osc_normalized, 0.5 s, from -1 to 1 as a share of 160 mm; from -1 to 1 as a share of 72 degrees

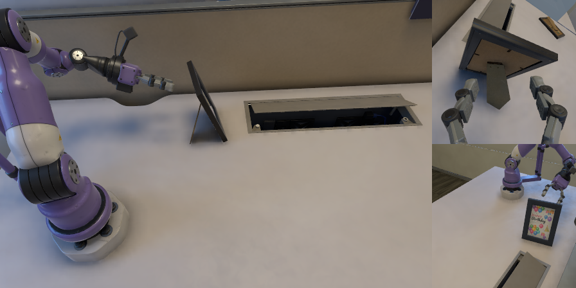R 327 90 158, 64 -67 -38, -47 -73 50, 62. Camera 13 -385 589, 45 46 -77, 69 -73 -4

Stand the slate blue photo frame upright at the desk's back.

done
